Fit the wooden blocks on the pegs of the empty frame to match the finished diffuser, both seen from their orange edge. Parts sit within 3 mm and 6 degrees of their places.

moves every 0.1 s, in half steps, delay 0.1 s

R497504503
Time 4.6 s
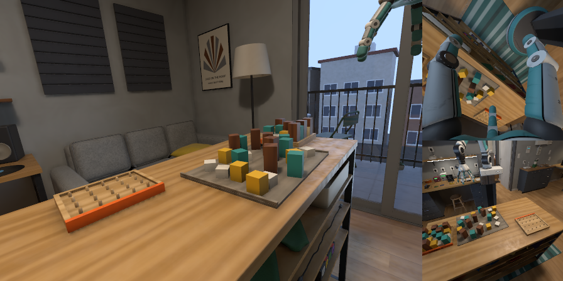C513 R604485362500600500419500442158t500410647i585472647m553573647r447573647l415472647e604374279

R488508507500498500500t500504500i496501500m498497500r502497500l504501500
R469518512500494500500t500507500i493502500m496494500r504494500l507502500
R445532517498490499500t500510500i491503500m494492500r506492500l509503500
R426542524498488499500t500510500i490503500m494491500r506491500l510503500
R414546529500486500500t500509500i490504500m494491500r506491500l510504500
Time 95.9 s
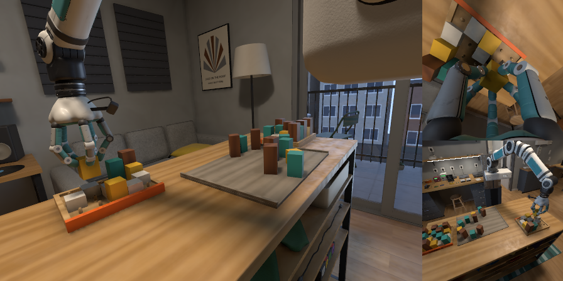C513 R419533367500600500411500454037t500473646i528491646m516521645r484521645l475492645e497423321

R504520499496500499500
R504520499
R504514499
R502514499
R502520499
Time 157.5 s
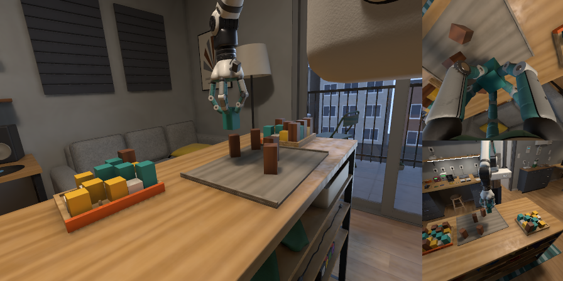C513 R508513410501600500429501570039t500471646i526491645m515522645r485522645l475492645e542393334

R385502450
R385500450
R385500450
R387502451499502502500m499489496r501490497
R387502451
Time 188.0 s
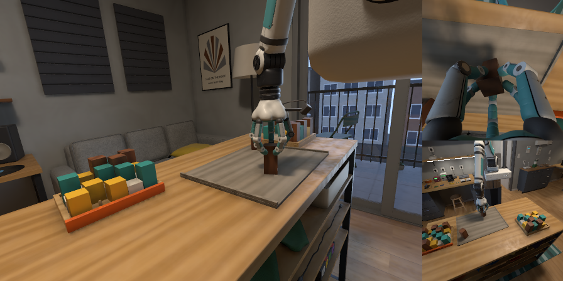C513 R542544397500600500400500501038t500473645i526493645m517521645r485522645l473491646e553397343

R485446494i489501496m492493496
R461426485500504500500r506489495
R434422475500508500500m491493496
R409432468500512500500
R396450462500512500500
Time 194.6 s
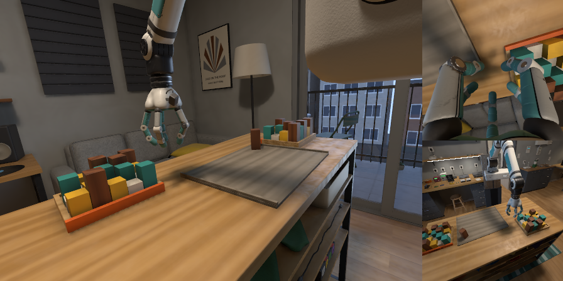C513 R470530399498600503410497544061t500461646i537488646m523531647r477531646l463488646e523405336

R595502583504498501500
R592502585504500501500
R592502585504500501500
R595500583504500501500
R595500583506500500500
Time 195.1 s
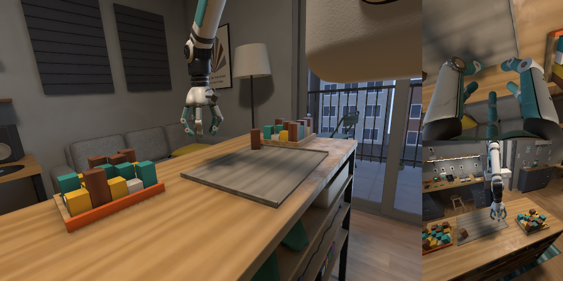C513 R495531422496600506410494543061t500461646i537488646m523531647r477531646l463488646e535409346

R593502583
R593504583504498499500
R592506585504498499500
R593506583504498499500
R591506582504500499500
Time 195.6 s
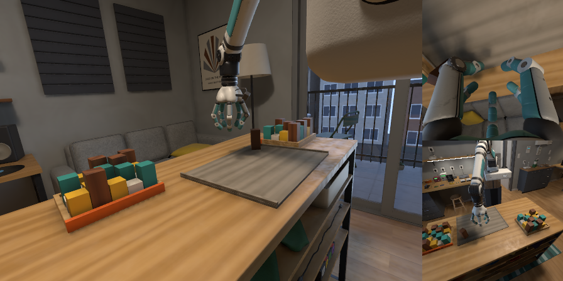C513 R521531446497600509410493542061t500461646i537488646m523531647r477531646l463488646e547420356

R589508582
R583512574503500497500
R571516564
R551520546
R533522528
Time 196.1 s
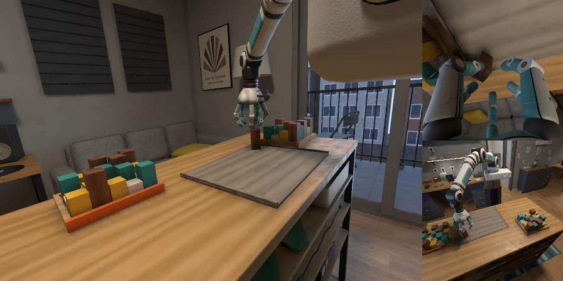C513 R543534467498599511409494542061t500461646i537488646m523531647r477531646l463488646e557440365

R517512513
hold
hold
R499500498
hold
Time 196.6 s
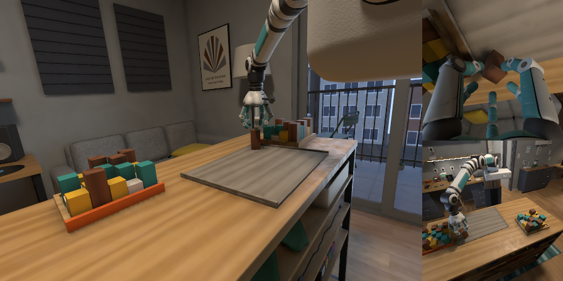C513 R546536469498599511409494542061t500461646i537488646m523531647r477531646l463488646e558445366

hold
hold
hold
R499500496
R497500495
hold
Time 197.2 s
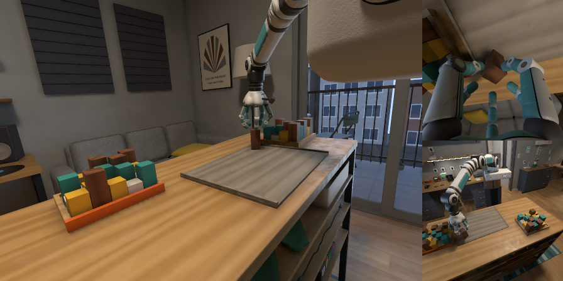C513 R546537469498599511409494542061t500461646i537488646m523531647r477531646l463488646e557444365

hold
hold
R501516496t500503500i498501500m498497499r502498500l502501500
R501532498t500506500i494502500m496494499r504495500l506502500
R501532498t500509500i491503500m494491500r506492500l509503500
R501522498t500511500i489503500m494491500r506491500l511503500
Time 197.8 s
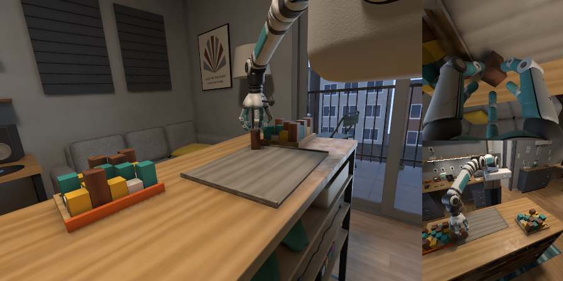C513 R546541469498599511409494542054t500465646i534489646m520528646r480528646l466489646e557448366

Rt500501500i498501500m499499500r501498500l502501500
Rt500504498i493502497m496495497r504494497l506502497
Rt500507497i489504495m494491495r507491495l511503495
Rt500510496i485505494m492488494r509488494l514504494
R501496496i486505494m493490495
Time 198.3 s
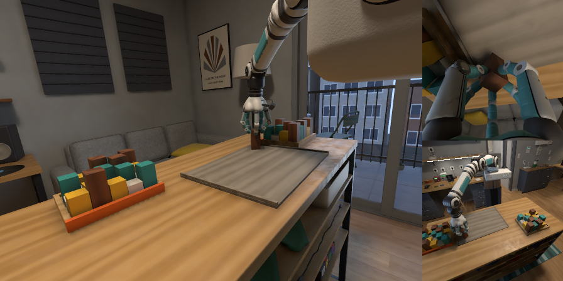C513 R546543469498599511409494542039t500472646i528491646m516522645r483522645l473492645e557449366

R497472495r508491495l511503496
R488442490500498500500r508493495l510502496
R467420476500494500500l510501496
R445412461500490500500
R424420447500486500500
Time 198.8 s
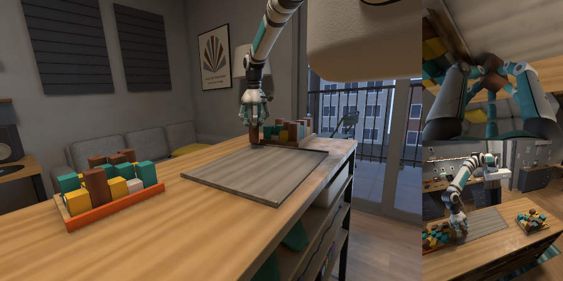C513 R541529466498599511408493539037t500472646i528491646m515521645r483520645l474493645e554432362

R409436439500484500500
R400452434500482500500
R399464431498482499500i486505493r509494496l510500496
R398476429498482499500
R395482430498482499500
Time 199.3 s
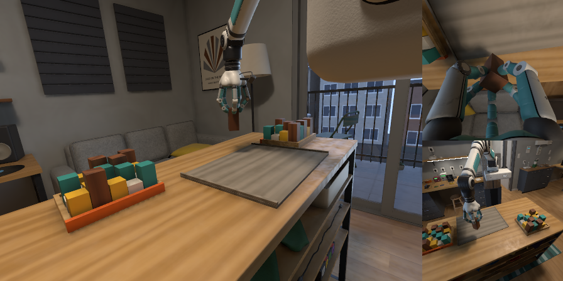C513 R515515449496599511403494524037t500472646i528491646m515521645r484520645l474493645e543413351

R395486430499482502500
R395492430499482502500
R395496430498480499500r510494495l510499496
R395498430498480499500
R395498430499482502500
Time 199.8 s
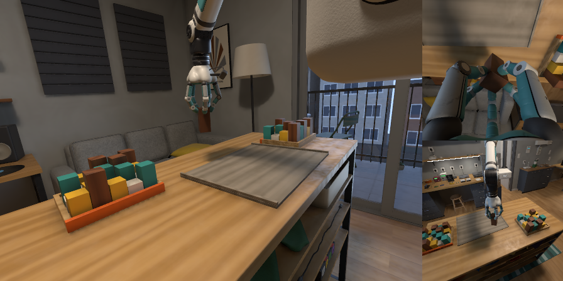C513 R485512431495599509400494506038t500472646i528491646m515521645r484521645l474493645e531407342

R395500430499482502500
R395500430498482499500
R395500430498482499500
R395500430499480502500i485505493m494490495r510495496l510498496
R398500429499480502500
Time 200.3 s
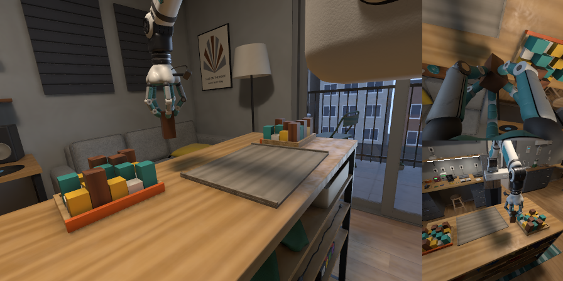C513 R455512411494599508401495489037t500472646i528491646m516521645r484521645l474493645e518409334

R397500431499482502500
R397502431500482500500
R397500431498482499500
R397500431498482501500
R397502433499480502500
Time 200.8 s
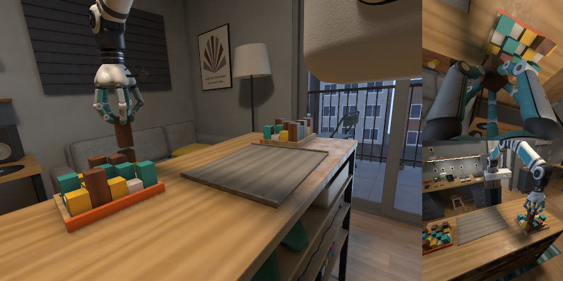C513 R426512392493600506404495471038t500472646i528491646m516521645r484521645l474492645e504418327

R398502433499480502500t500509496i486505493r510496496l510497496
R407508438499484502500
R422516446499486502500
R446526462500490500500
R471530477502494501500i485506493l510496497
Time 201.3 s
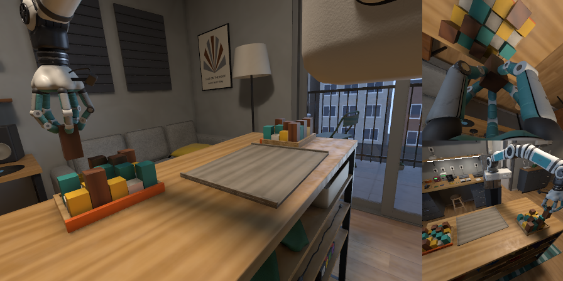C513 R400515376492600504410495457037t500472645i528491646m516521645r484521645l475492645e492438322

R490520491
hold
R504500499499500502500
hold
hold
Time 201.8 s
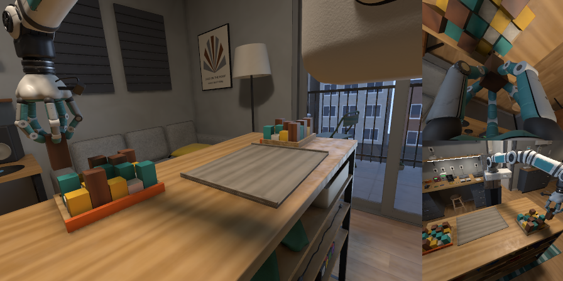C513 R397518374491600505411494455037t500472645i528491646m516521645r484521645l475492645e491441321

R507510498
R509518498
R507516498
R504510499
R504514499
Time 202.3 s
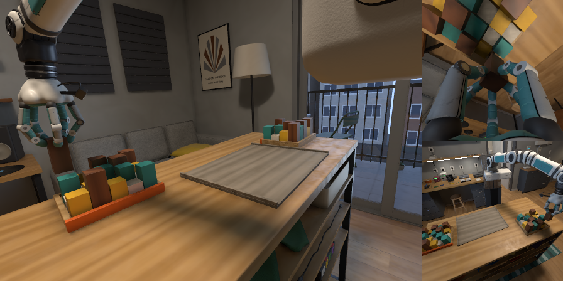C513 R398521374491600505411494455037t500472645i528491646m516521645r484521645l475492645e491441321

R504522499
R504536499m493491495r510497497
R504548499
R504554499
R505552497
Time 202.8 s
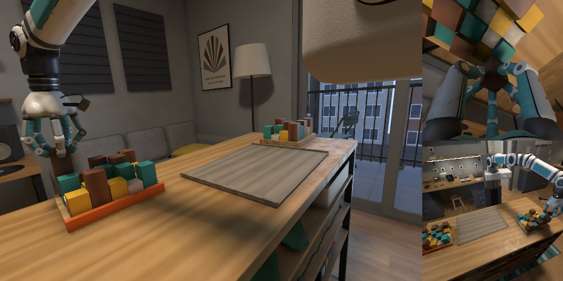C513 R398531374491600505411494455038t500473645i528491646m516521645r484521645l474492645e490448322

R505538497i484505493m493490495l509495497
R504524499
R504518499
R506516500
R504508499
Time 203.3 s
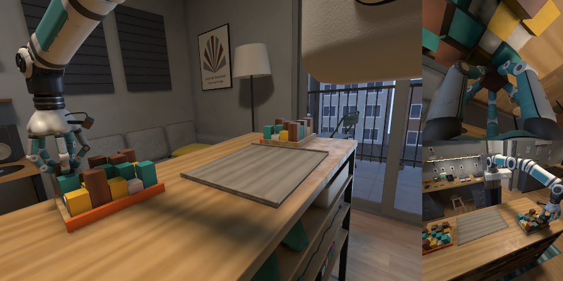C513 R398539374491600505411494455038t500472645i528491646m515521645r484521645l474492645e490453322

Ri486505494
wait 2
Rt500505498i493503497m497495497r505499498l505498498
Rt500499500i499500500m500499500r500499500l501500500
R505502497i501500500m500501500r500501500l499500500
Rt500499500m500501500r500501500l499499500
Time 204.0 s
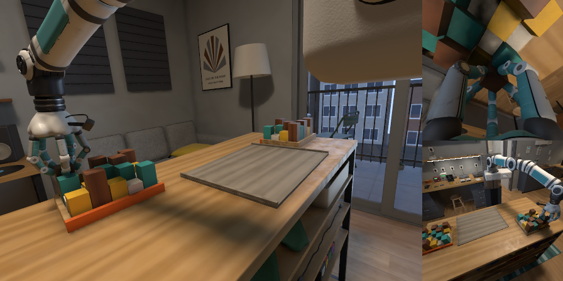C513 R398539374491600505411494455039t500471646i528491646m516522645r483521646l474492645e490454322

R505500497i501500500m501501500
R504494499t500499500i502499501r500502500l499499500
R506468500500502500500t500495500i506498501m504504500r498505500l495497500
R510438501t500491500i510497500m506508500r494511500l490496500
R526414503t500488501i512496500m508511501r493512501l488495501
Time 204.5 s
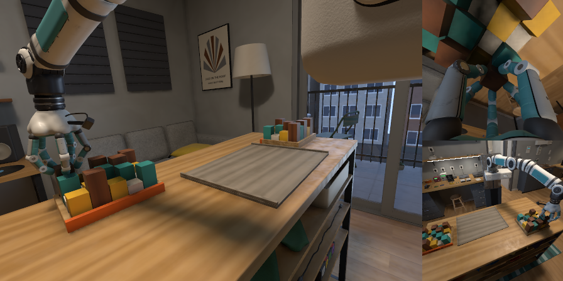C513 R398535374492600505410494456046t500468646i532490646m518525646r481524646l470491646e490447322

R542404506t500487501i512496500m508511501r492512501l487496501
R561406511501500498500t500489501i510497501m507510501r493509501l489496501
R585418516499500496500i506498500
R604436522497500495500t500496500m503504500
R618456523497500495500
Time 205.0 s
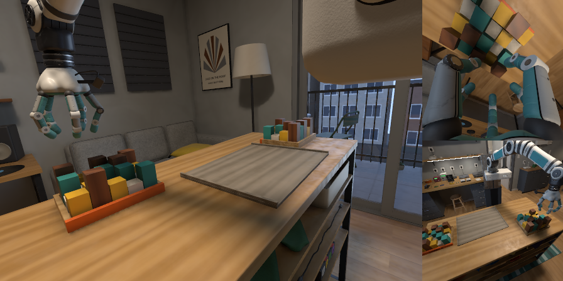C513 R414511377493600505410496456079t500452647i546485647m528538647r472539647l455485647e502415322

R626476526498500493500
R630488527496500493500
R632496527496500493500
R632500527495500495500
R626502524497500495500
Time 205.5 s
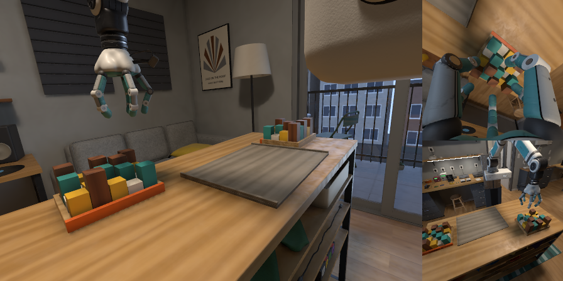C513 R448506385498600502410499456082t500451647i547485646m529539647r471539647l454485647e519397323

R620500524497500495500
R602500521
R580502517
R552502509
R522500502
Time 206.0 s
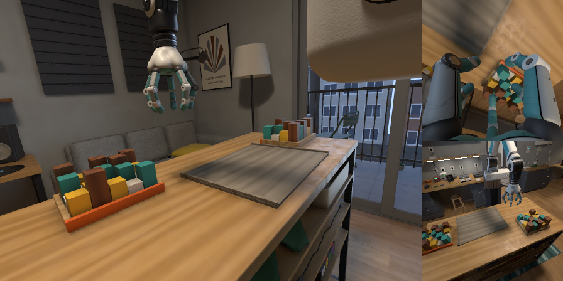C513 R476506390500600500410500456082t500451647i547485646m529539647r471539647l454485647e530390323

hold
hold
hold
hold
hold
R506502502
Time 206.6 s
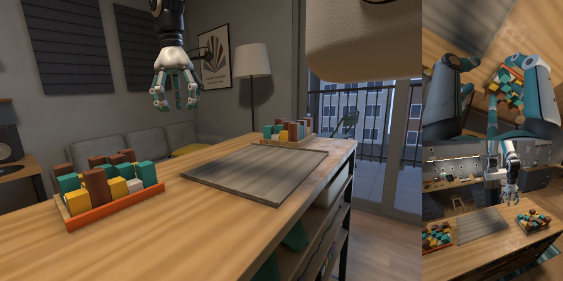C513 R477506390500600500410500456082t500451647i547485646m529539647r471539647l454485647e531390323

hold
hold
hold
hold
hold
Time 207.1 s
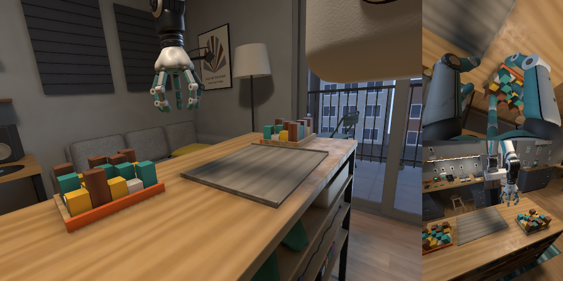C513 R477506391500600500410500456082t500451647i547485646m529539647r471539647l454485647e531390324

hold
hold
hold
hold
hold
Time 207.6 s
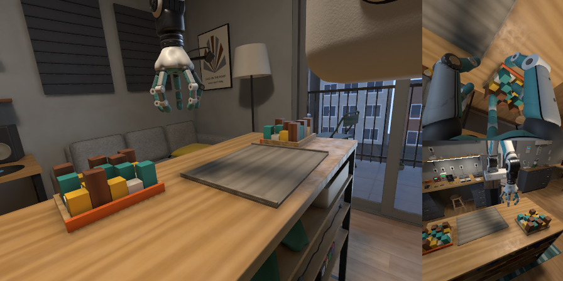C513 R477506391500600500410500456082t500451647i547485646m529539647r471539647l454485647e531390324

done
